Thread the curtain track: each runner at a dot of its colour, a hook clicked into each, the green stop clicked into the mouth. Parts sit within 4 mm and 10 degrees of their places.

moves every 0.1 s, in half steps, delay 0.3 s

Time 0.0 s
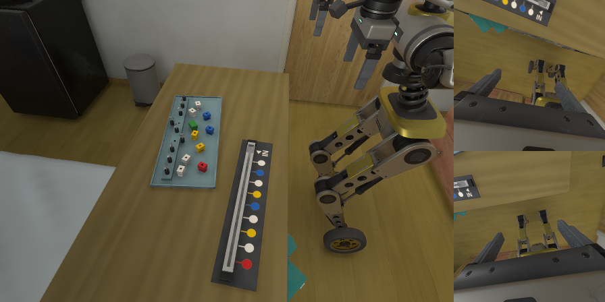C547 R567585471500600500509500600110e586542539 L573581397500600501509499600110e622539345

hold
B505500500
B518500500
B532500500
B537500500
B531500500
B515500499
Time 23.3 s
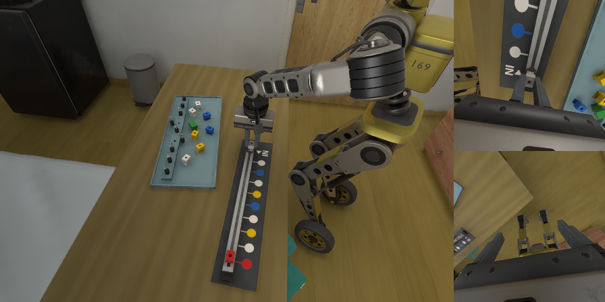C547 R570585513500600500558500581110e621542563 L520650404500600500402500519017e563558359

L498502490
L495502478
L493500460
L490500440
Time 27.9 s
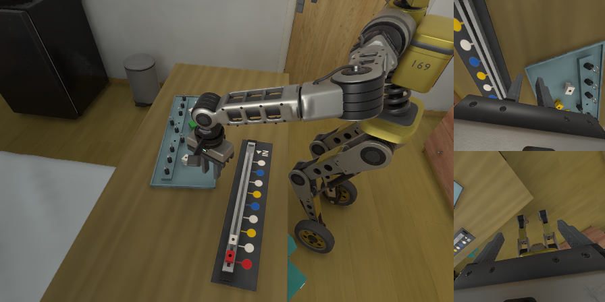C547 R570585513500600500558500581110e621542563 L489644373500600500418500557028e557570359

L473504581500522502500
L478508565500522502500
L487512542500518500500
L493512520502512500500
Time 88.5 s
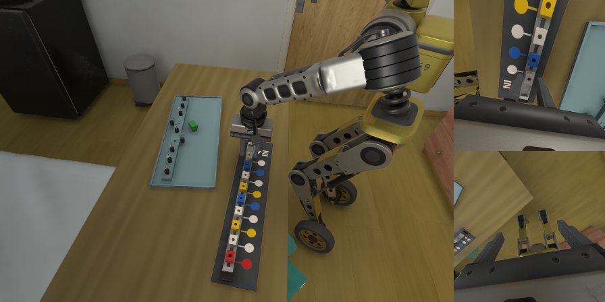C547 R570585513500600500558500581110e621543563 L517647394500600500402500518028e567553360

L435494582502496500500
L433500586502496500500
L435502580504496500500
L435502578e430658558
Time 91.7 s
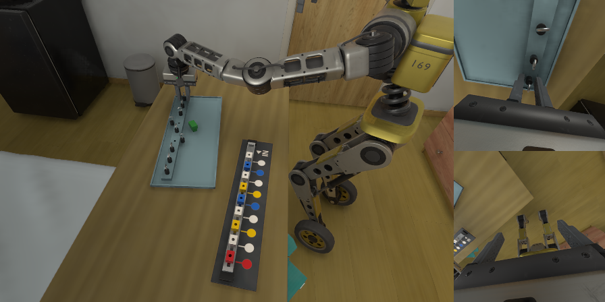C547 R570585513500600500558500581110e621542563 L460652467501599510400500507012e523602426

hold
L500488500
L502472498
L508452490500502500500
L515440479
L531450459500502500500e504510440
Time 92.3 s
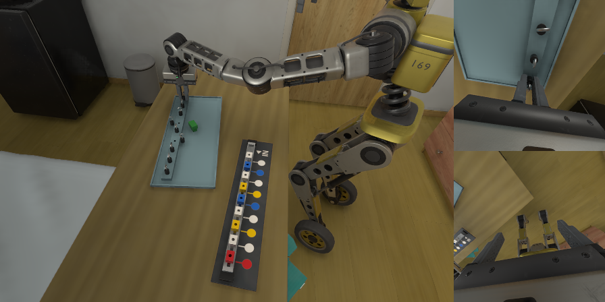C547 R570585513500600500558500581110e621542563 L460650467500599510400500506012e523602426

L546472440500504498500
L556490424500504498500
L563498418
L567500416500504498500
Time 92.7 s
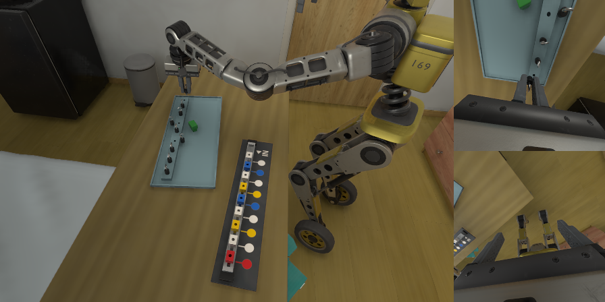C547 R570585513500600500558500581110e621542563 L465640460500599510400499508012e523601418

L565502416
L565502416500502498500
L565502416502504498500
L561502418
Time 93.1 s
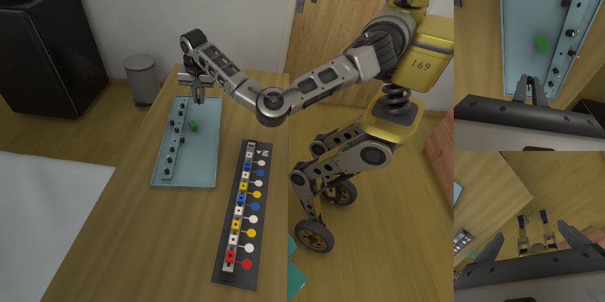C547 R570585513500600500558500581110e621542563 L478639443500599510401499511012e529605394

L558502424500504498500
L558500430
L558500430500504500500e565342460
L558498426e569364478
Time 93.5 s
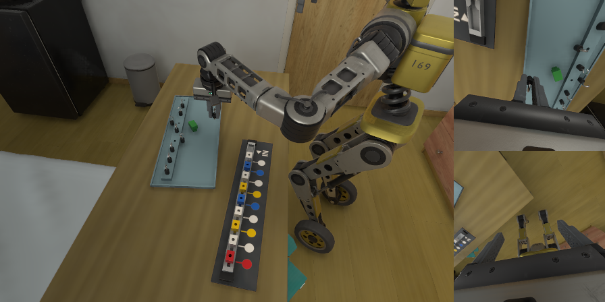C547 R570585513500600500558500581110e621542563 L492639425501599511401500513012e542594371

L559498418500502498500
L559500418500504498500
L558502426
L546504440500502500500
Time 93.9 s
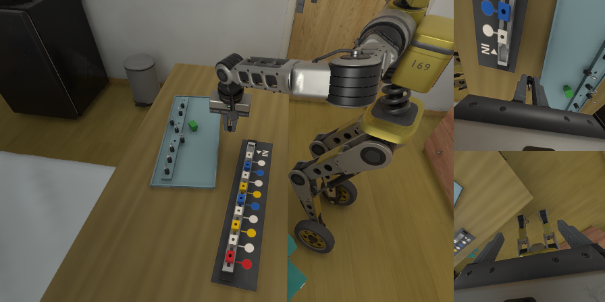C547 R570585513500600500558500581110e621543563 L504639409501599510401499515012e556564362

L531512459500504500500
L517516477
L506514490
L502508496
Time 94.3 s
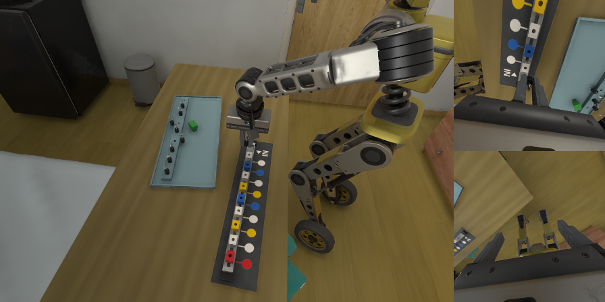C547 R570585513500600500558500581110e621543563 L516640394501599511401499517012e570550360

hold
hold
hold
L500502504
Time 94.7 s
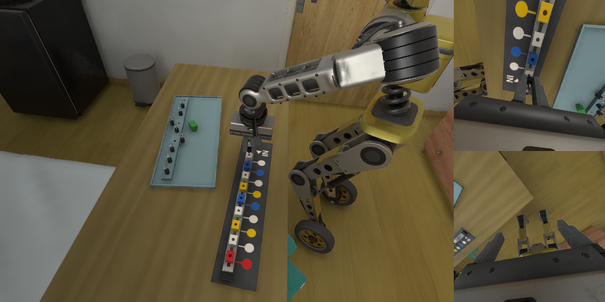C547 R570585513500600500558500581110e621543563 L517642392501599511402500518012e572550359

L500504506
L500506508
L500506508
L500508504
L500510502
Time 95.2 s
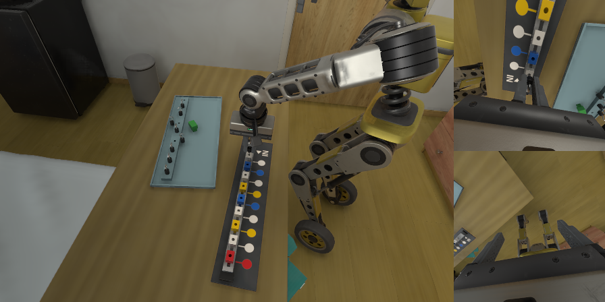C547 R570585513500600500558500581110e621543563 L517643393502599510402500518012e571550359

L500512500
L500512500
L500512498
L500512500
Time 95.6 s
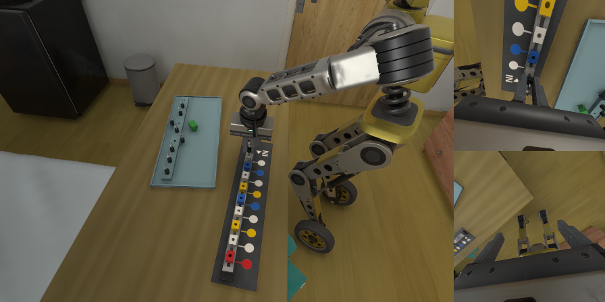C547 R570585513500600500558500581110e621543563 L517645394502599511402500518012e570551360

L500512500
L500512500
L500510500
L500516500
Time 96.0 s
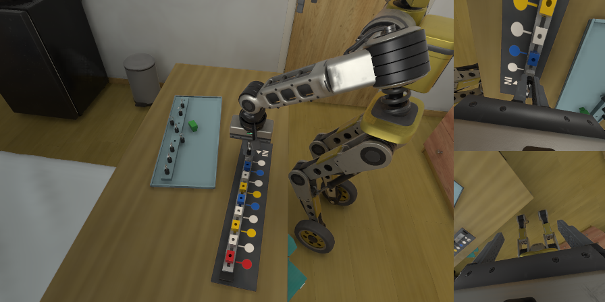C547 R570585513500600500558500581110e621543563 L517648394501599511402500518012e569552360

L500512500
L500508500
L500504500
L500498500
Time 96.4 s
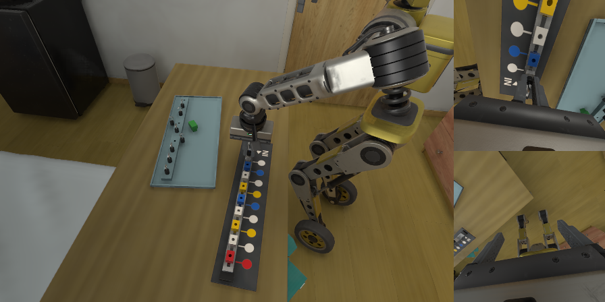C547 R570585513500600500558500581110e621542563 L517648394501599510402499518012e568552360

L500496500
L500496500
hold
hold
